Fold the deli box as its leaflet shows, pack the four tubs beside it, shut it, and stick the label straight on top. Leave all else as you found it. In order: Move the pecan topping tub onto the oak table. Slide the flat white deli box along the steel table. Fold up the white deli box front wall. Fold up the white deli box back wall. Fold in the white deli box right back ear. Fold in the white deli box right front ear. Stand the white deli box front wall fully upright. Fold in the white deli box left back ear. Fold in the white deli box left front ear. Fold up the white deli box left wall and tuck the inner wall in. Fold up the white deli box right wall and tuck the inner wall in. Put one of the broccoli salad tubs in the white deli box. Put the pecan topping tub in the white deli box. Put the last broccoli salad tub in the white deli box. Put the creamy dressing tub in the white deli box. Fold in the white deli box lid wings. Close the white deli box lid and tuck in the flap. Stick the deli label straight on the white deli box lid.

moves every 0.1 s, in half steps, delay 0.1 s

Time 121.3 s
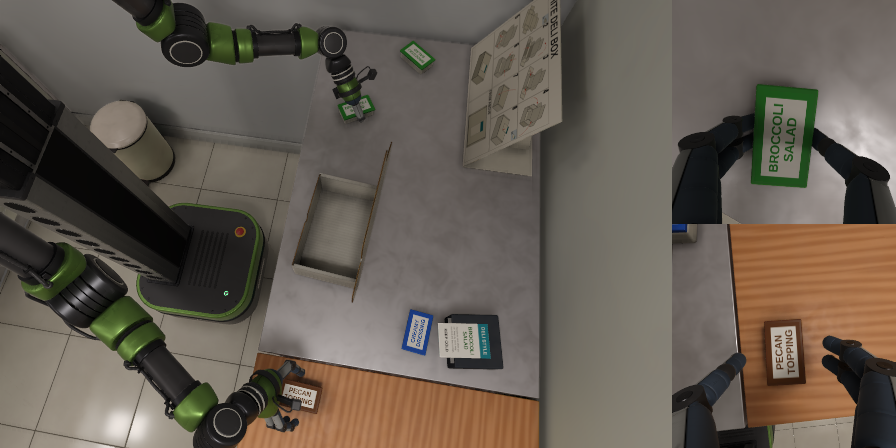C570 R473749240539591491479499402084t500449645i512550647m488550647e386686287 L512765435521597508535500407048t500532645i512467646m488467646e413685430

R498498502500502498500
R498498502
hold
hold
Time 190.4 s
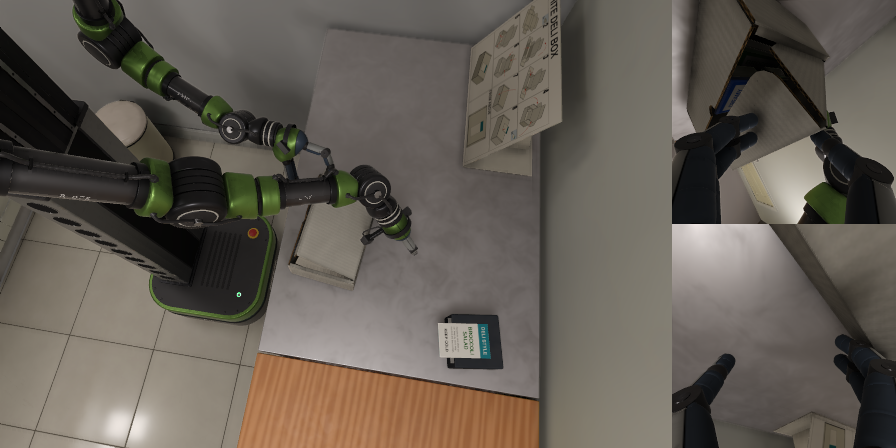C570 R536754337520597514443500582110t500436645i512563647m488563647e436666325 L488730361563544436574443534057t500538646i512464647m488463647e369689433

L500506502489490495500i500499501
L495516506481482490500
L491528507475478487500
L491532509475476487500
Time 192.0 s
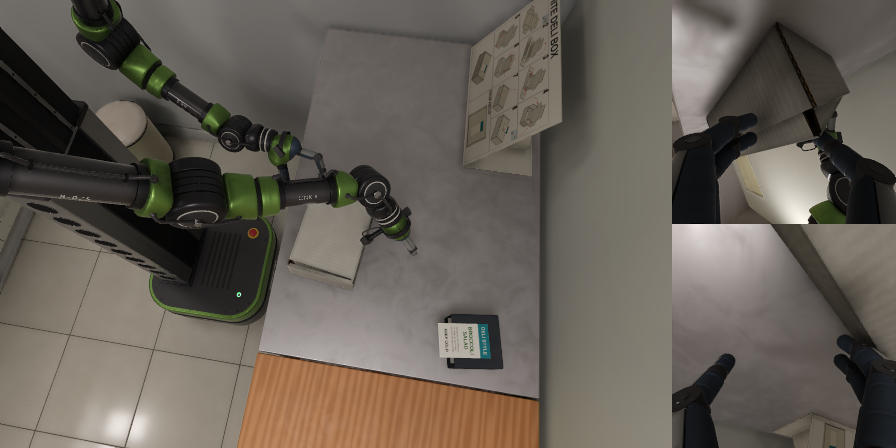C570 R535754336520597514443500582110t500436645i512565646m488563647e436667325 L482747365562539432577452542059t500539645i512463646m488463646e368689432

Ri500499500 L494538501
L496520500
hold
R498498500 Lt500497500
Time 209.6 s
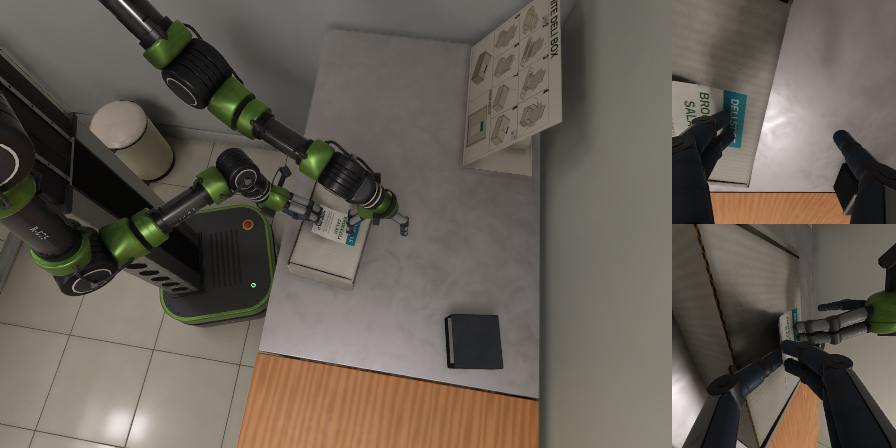C570 R485743342584547474545412486000t500492645i512505646m488506646e377690302 L522744334507599485599492489110t500564645i512435645m488437647e431668390

Li500504502
Li500505503
R498498502 Li500505504
Li500506504
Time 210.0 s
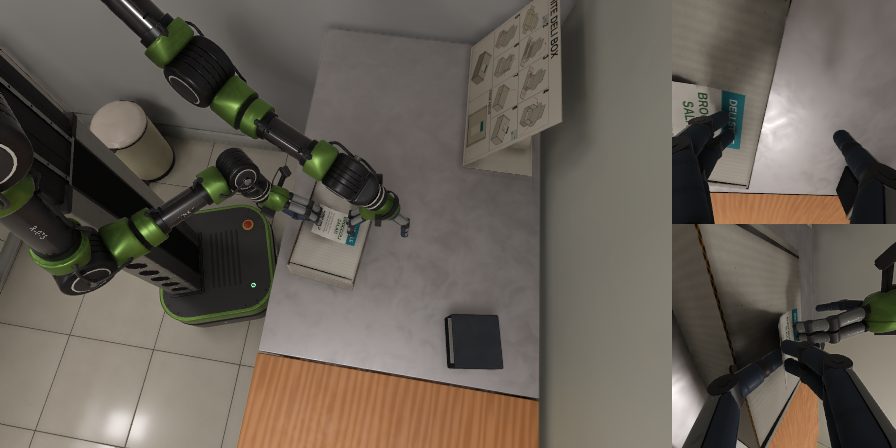C570 R485743342585547474545412486000t500492645i512505646m488506646e377690302 L522745334504599486599494488111t500564645i512434644m488437647e433665388

Li500506504
R498496502t500503499i500497499m500497499 L489528505i500507504
R498494502t500501500i500499500m500499500
R498492502t500498500i500502500m500502500 Li500508504
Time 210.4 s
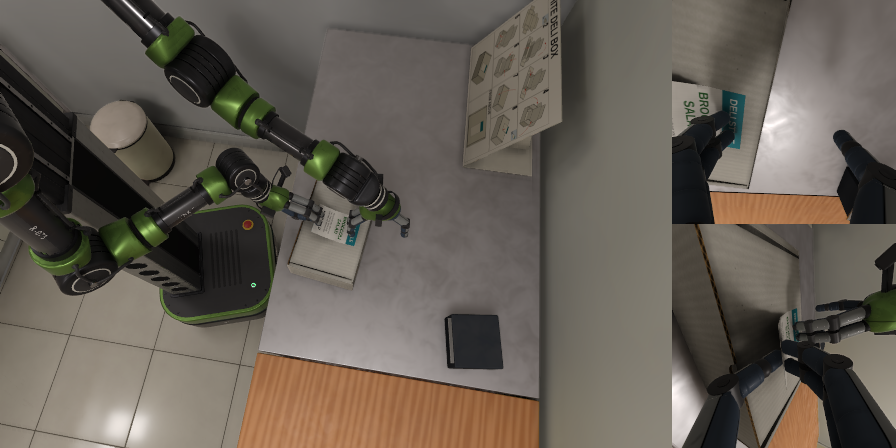C570 R485743342584547474545412486000t500492645i512505647m488506646e377690302 L522744334503599486599495488111t500564645i512434646m488437647e434665388

R498492502t500497500i500503500m500503500 L489528505
R498490502t500496500i500504500m500504500 Li500509504
R498490502t500492500i500510500m500509500
R494490501t500491500i500509500m500509500 Li500510504
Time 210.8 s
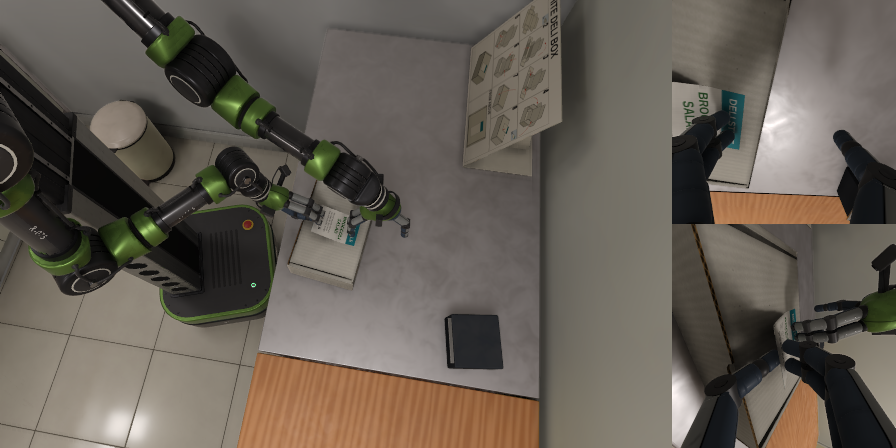C570 R485742342584547474545412486003t500488645i512508647m488508646e377690302 L522744334503599486599496488111t500564645i512434646m488437647e434665388

R488490503t500492499 Li500511503
R481492504t500494499i500504500 Li500512503
R477492506 Li500513503
R473492507t500500499 Li500515504
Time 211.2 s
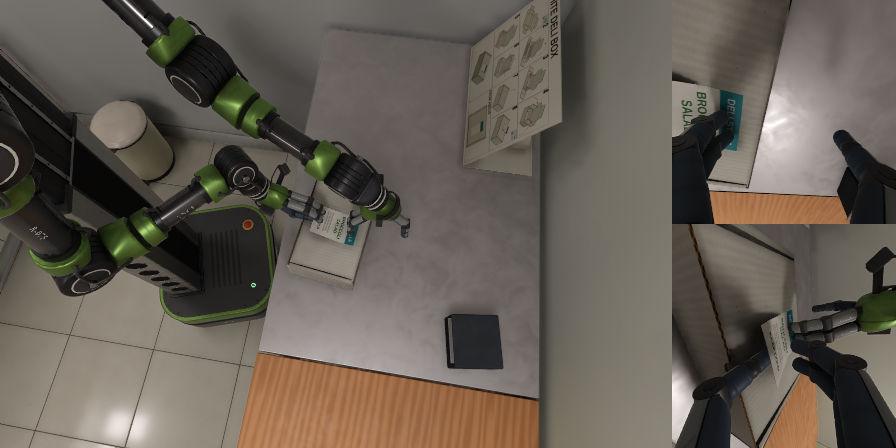C570 R484740343585547474545412486023t500477646i512516647m488517646e377690301 L522745334502599486599496488113t500564645i512431645m488437646e434665388

R473492507 Li500518504
R473492507t500503499 Li500521505
R473492507t500504499 Li500525506
R473492507t500505498 Li500528506m500503501
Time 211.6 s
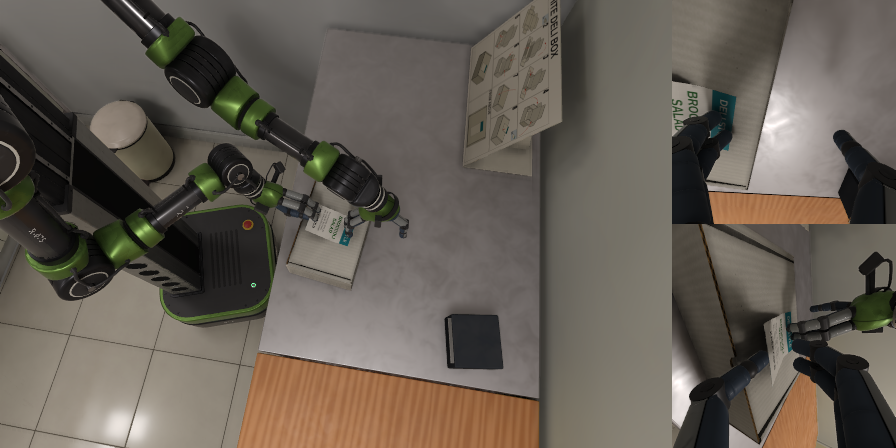C570 R481739343585546474544411486024t500476646i512517647m488517646e376690299 L522745334502599486599497489116t500564645i512426644m488434646e433665388

Rt500505498 Li500531506
Rt500506498 Li500534506m500506502
Rt500504499 Li500536506m500507502
Rt500502501 Li500537506m500506502
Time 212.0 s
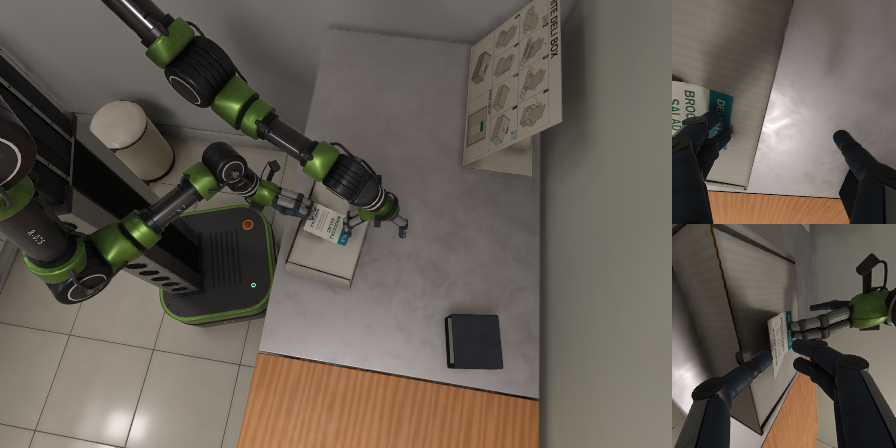C570 R478738344585547474545412486019t500481645i512517647m488517646e376689298 L521745334502599486599497489116t500564645i512427644m488435646e433665388

Li500538505m500505501
Li500539504
Li500540504m500504501
R506502499 Li500542504
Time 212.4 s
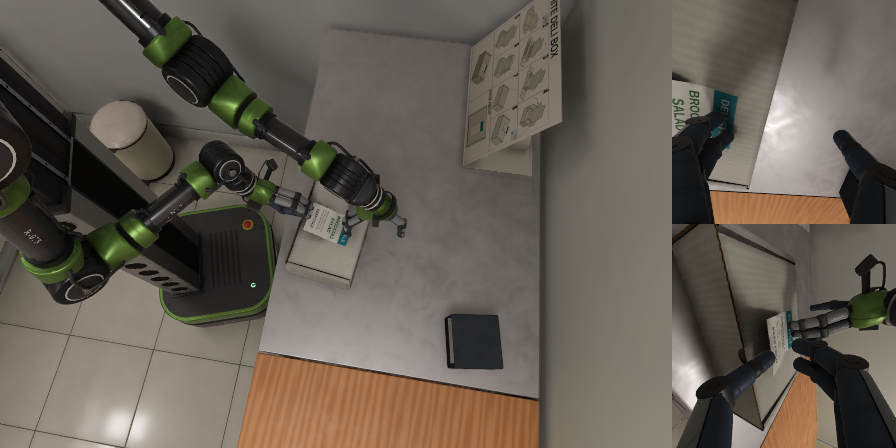C570 R478738344585547474545412486018t500482646i512517647m488517646e376689298 L520745334502599486599497489114t500564645i512429644m488437647e433665388

R508504499 Li500543504
R510504499 Li500544504
R510504499 Li500545503
Li500546503
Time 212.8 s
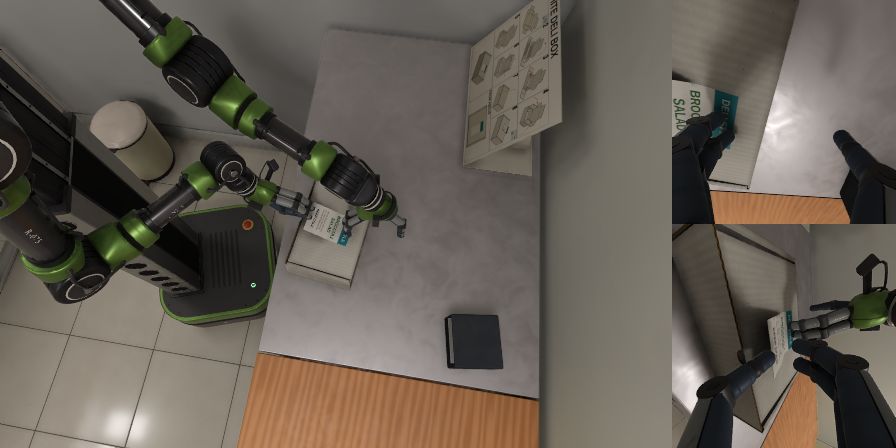C570 R478739344585547474545412486018t500482646i512517647m488517646e376689299 L520745334501599486599497489113t500564645i512430644m488438647e433665388

Li500548503
Li500548502
Li500548502m500502500
Li500548502
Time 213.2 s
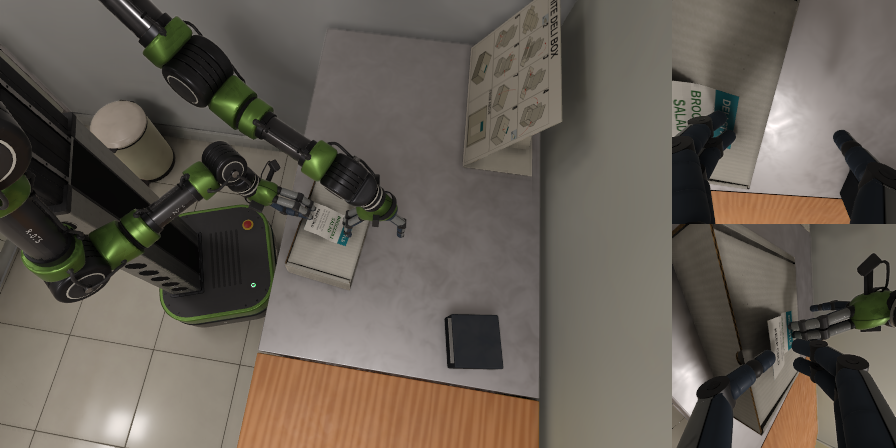C570 R479739344585547474545412486018t500482646i512517647m488517647e376690299 L520745334501599486599497489111t500564645i512432645m488439647e433665388

R500502500 Lm500499500
R498502500 Lm500498500
R494500499 Lm500497499
R494500499
R494500499
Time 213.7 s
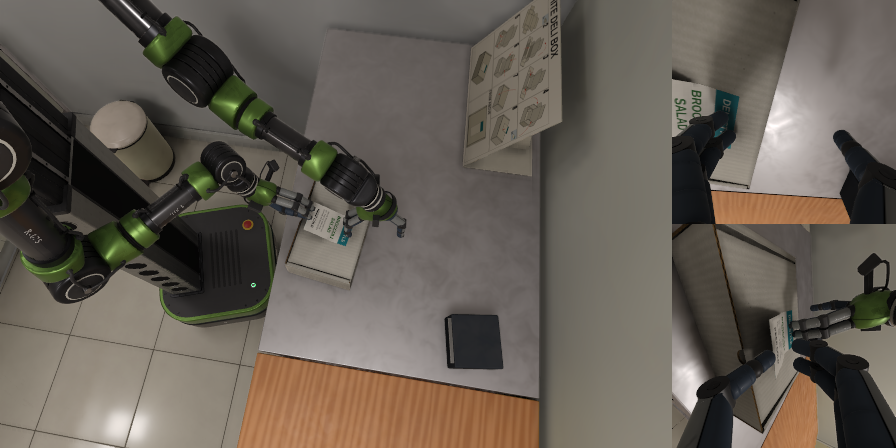C570 R478739344585547474545412486018t500482646i512517647m488517647e376689298 L520745334501599486599497489111t500564645i512433645m488438647e433665388

R494502499 Lm500499500
R496502500 Li500547501
hold
hold
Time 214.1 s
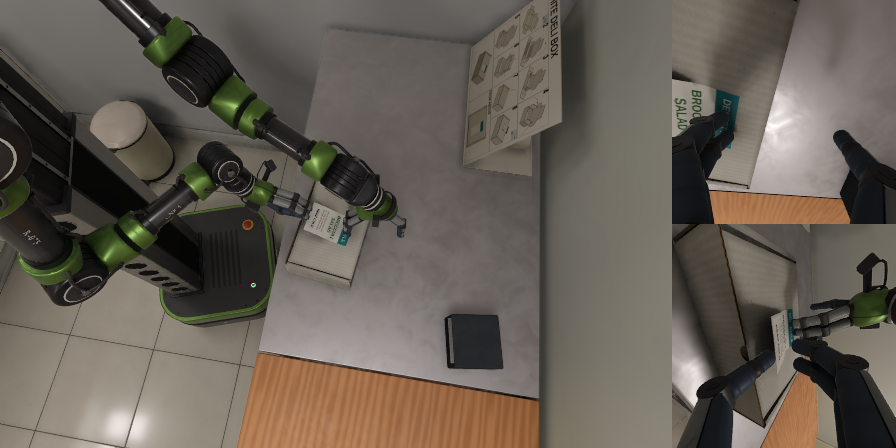C570 R476738344585547474545412486018t500482646i512517647m488517647e375689297 L520745334501599486599497489112t500564645i512433645m488437646e433665388

hold
hold
hold
R490488479t500494500i500506500m500506500
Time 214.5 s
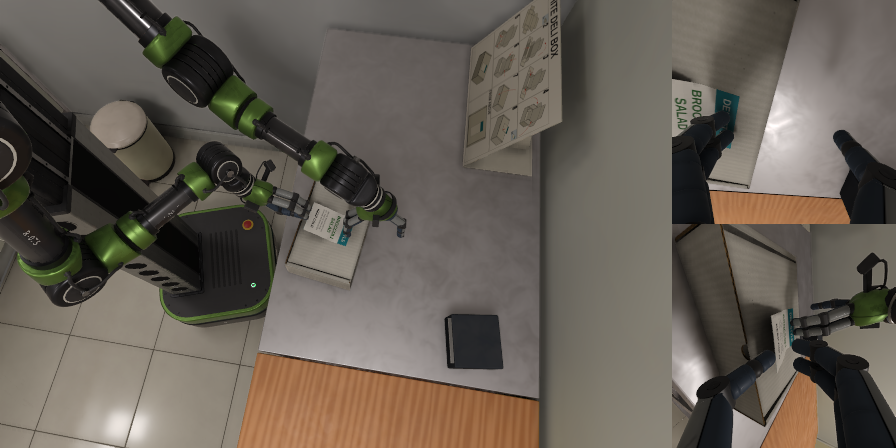C570 R476738344585547474545412486018t500482646i512517647m488517647e375689297 L520745334501599486599497489111t500564645i512434645m488437647e433665388

R477476455t500489500i500511500m500511500
R470470424 Li500532500
R471470400 Li500527501
R474472386 Li500524502
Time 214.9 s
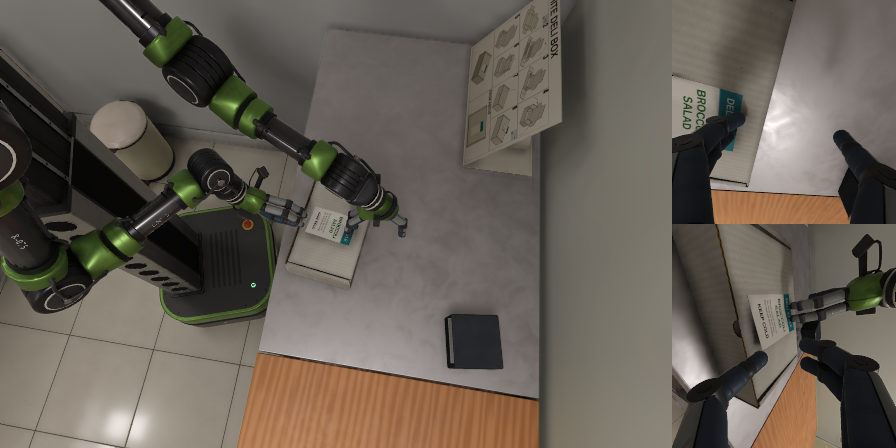C570 R471734334585547475545412486038t500472646i512527647m488527647e365685293 L521744334502599486599496489103t500564645i512451647m488437647e433665388

R475474383 Li500521503
R477476383 Li500518504
R476476389 Li500515504
R485482422 Li500513504
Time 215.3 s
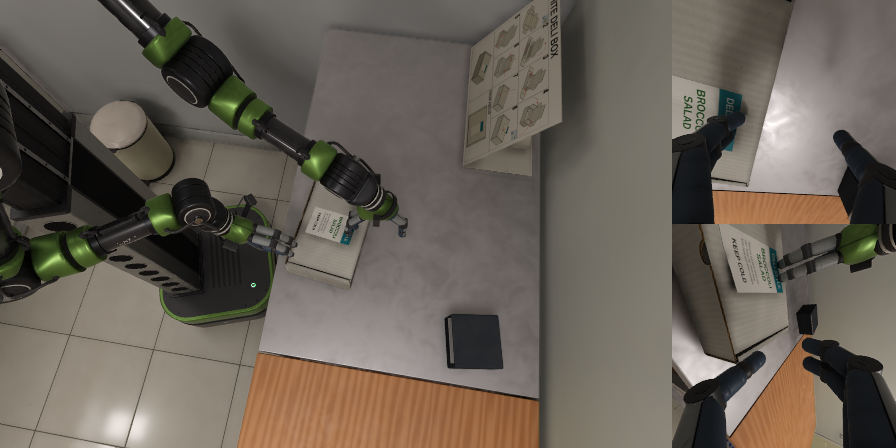C570 R467730314584547475545412486040t500471646i512528647m488528647e347679300 L521744334503599486599496489104t500564645i512449648m488437647e433665388

R493490457 Li500512503
Li500510503
Li500507502
Li500505502
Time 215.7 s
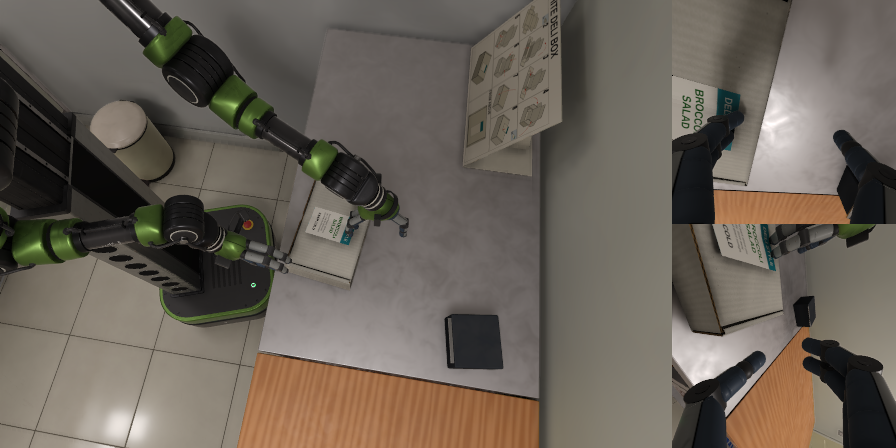C570 R465728309585547475545412486040t500471646i512528647m488528647e342677306 L522744334503599486599495489104t500564645i512448649m488437647e433665388

Li500504502
Li500502502
Li500501502
R500502500 Li500499501
Li500498501
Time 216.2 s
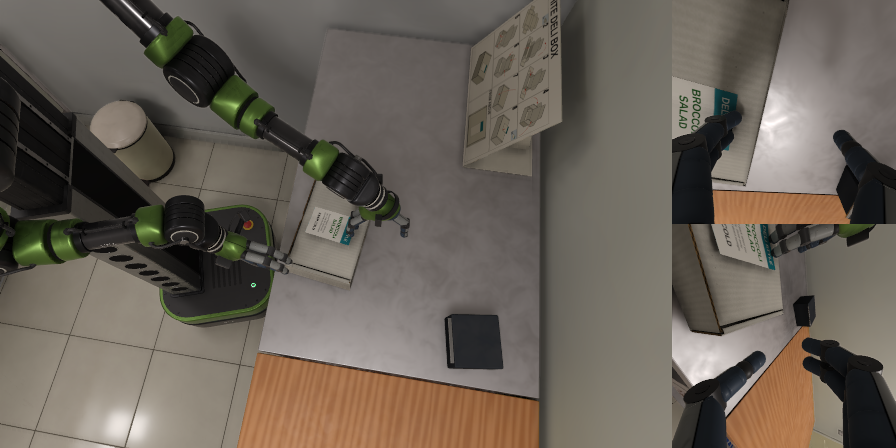C570 R466728309585547474545412486040t500471646i512528647m488528647e342677306 L522744334503599486599495489106t500564645i512446648m488437647e434665388

Li500496501
Li500496501
Li500495501
Li500494500
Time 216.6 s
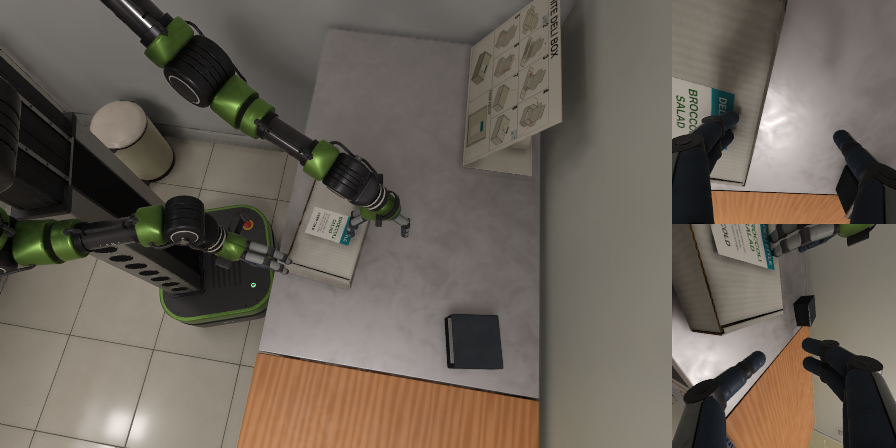C570 R465729308585547474545412486040t500471646i512528647m488528647e342677306 L523744334504599486599495489107t500564645i512443648m488437647e434665388

Li500493500
L481530510i500492500
L464524514501500492500i500491500
L450518517503500492500i500490499
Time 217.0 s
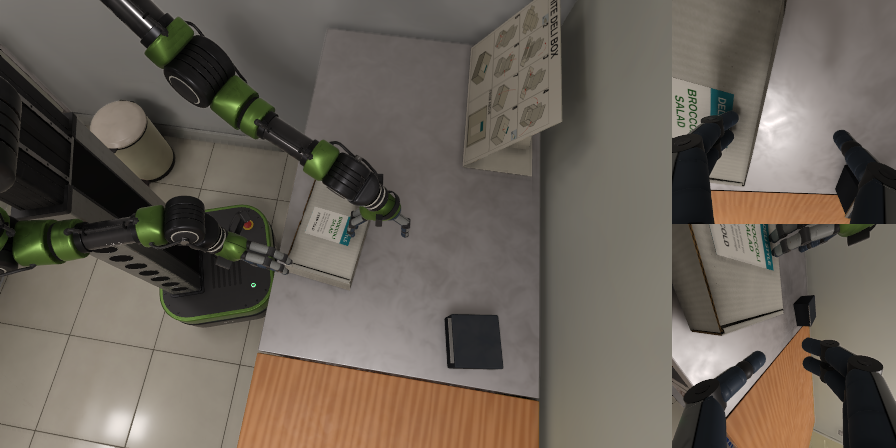C570 R466729308584547474545412486040t500471646i512528647m488528647e342677306 L522744334504599486599495489106t500564645i512445648m488437647e432667389

L441516520505500492500i500487498
L441514522505500492500i500486498
L441510520505500492500i500488498
L444508518507500493500i500492498
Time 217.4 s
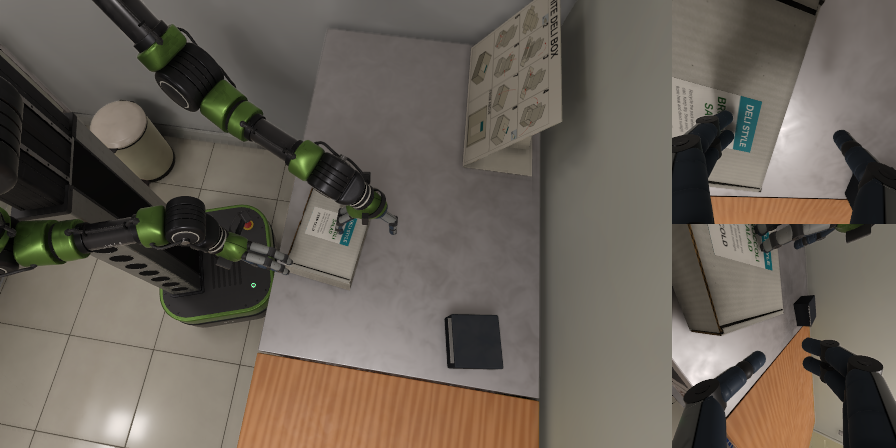C570 R466729308584547474545412486040t500471646i512528647m488528647e342677306 L514744336505599489599494488111t500564645i512435647m488437647e425673392

L446506516
L448506516507500495500i500499499
L448506516506500497500i500502500
L448508516506500497500i500504500
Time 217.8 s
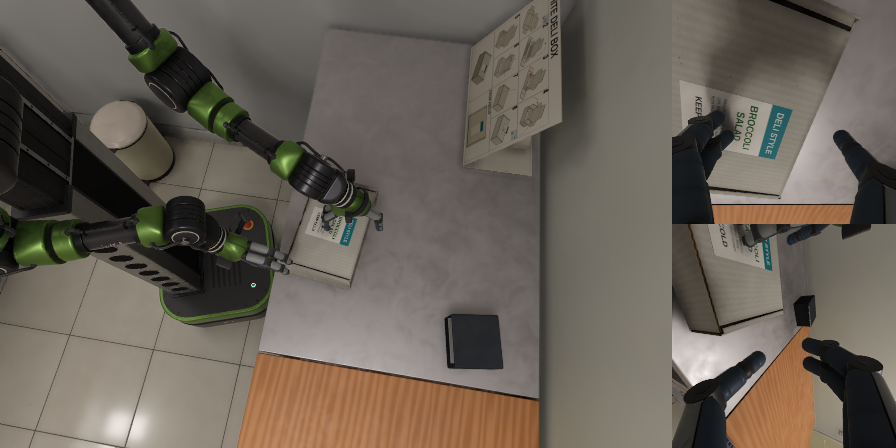C570 R466729308584547474545412486040t500471646i512528647m488528647e342677306 L505745339507600493599492488113t500564645i512430645m488438647e415680396

L448508516506500497500i500506501
L448508516508502497500i500505501
L446510516508502497500i500504501
L454510515m500497500
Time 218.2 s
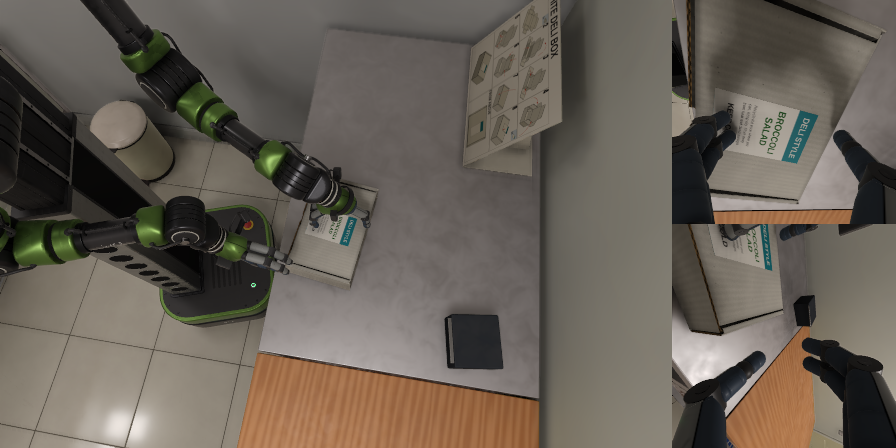C570 R466729308584547474545412486040t500471646i512528647m488528647e342677306 L499745340508600496599492487110t500564645i512435646m488439647e410683398

L468508513504500498500
L483508508
Lm500497500
Lm500496499
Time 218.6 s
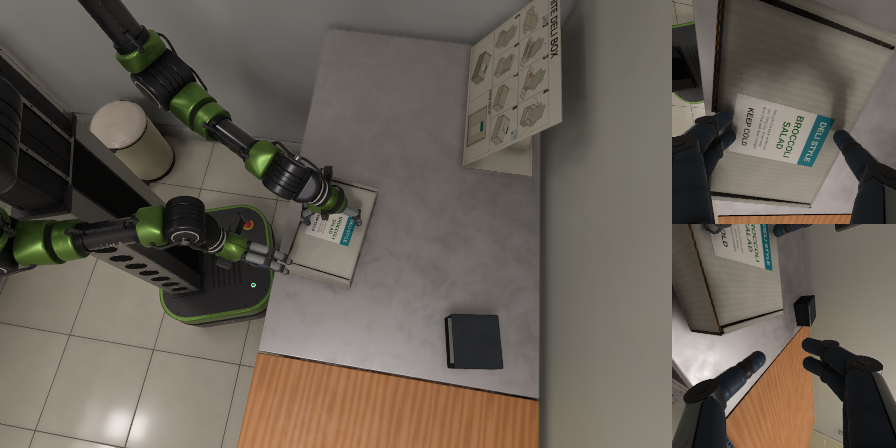C570 R466729308584547474545412486040t500471646i512528647m488528647e342677306 L495745342508600498599492487109t500564645i512437647m488439647e406685400

Lm500495499
L498496502500500500500
L497482506500500498500
L499464512
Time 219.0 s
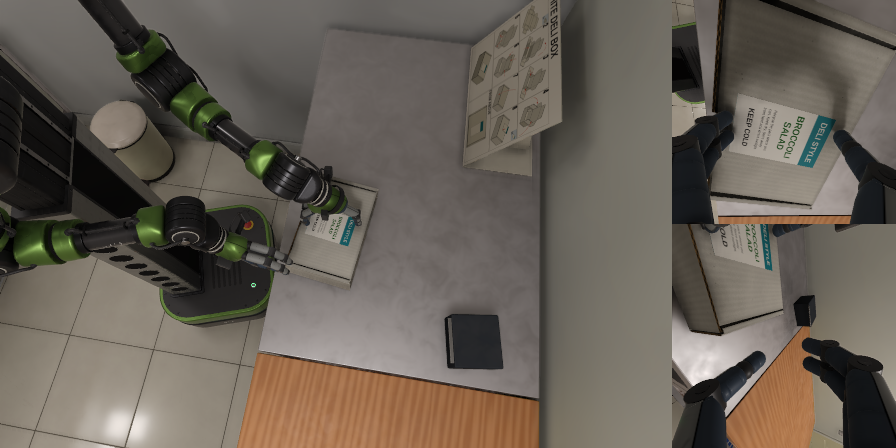C570 R466729308584547474545412486040t500471646i512528647m488528647e342677306 L494745342507600498599493487111t500564645i512437647m488435646e406685400

L510452537m500501500
L525450565
L538450589m500502500
L543450599
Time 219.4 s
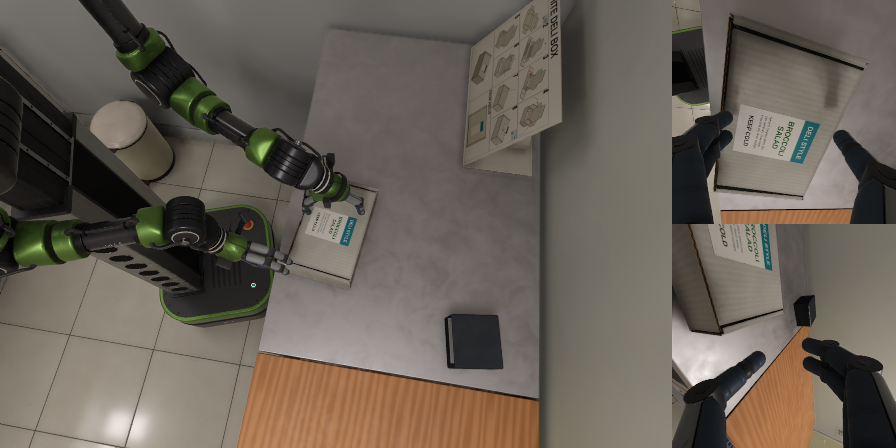C570 R466729308584547474545412486040t500471646i512528647m488528647e342677306 L498737350508600498599492487110t500564645i512437647m488436646e406686404

L545450604
L547450604
L545450604
L544452597
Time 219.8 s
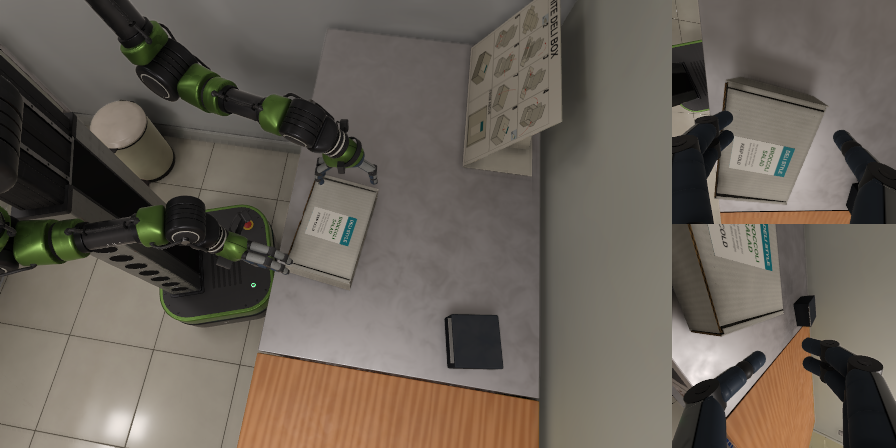C570 R466729308584547474545412486040t500471646i512528647m488528647e342677306 L505730365508600498599492487110t500564645i512437647m488437646e407686408

L530466572
R498498502
hold
hold
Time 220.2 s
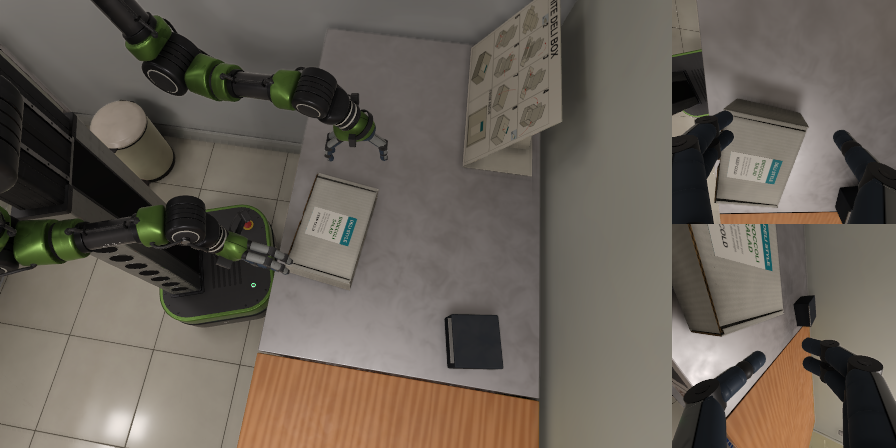C570 R466729309584547474545412486040t500471646i512528647m488528647e342677306 L510725376508600498599492487110t500564645i512437647m488437646e409686411

hold
hold
hold
L498498502
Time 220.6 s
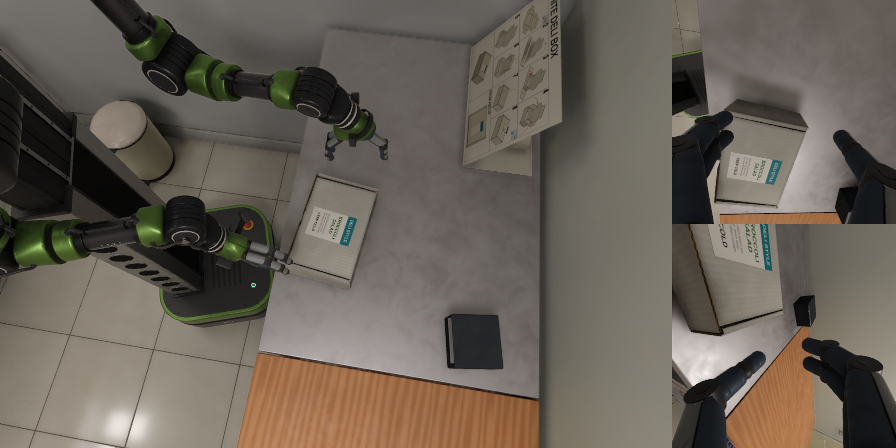C570 R466729309584547474545412486040t500471646i512528647m488528647e342677306 L510725376508600498599492487110t500564645i512437647m488437646e409686411

hold
hold
hold
hold
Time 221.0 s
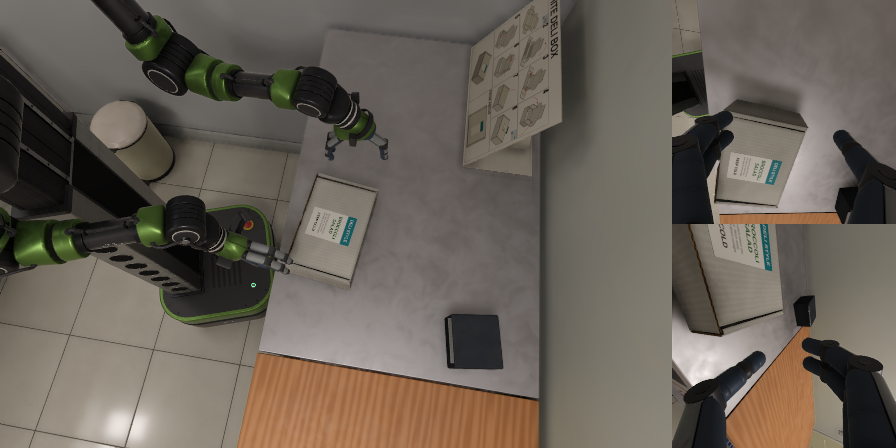C570 R466729309584547474545412486040t500471646i512528647m488528647e342677306 L510724376508600498599492487110t500564645i512437647m488437646e409686411

hold
hold
hold
hold
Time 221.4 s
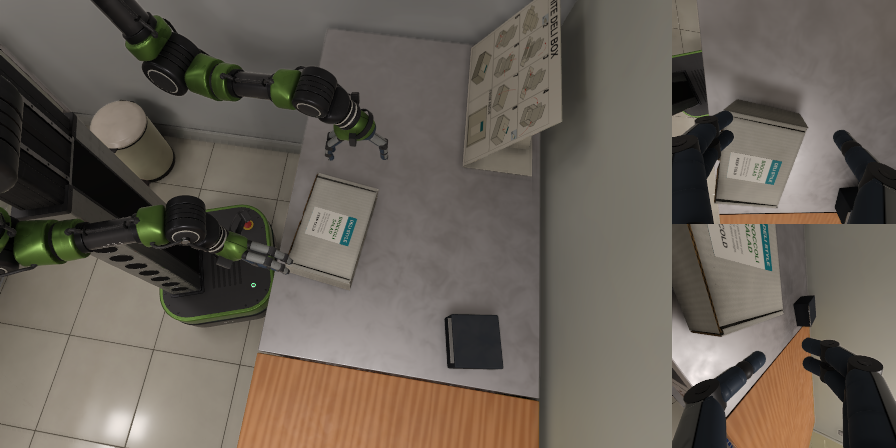C570 R466729309584547474545412486040t500471646i512528647m488528647e342677306 L510724376508600498599492487110t500564645i512437647m488437646e409686411

done
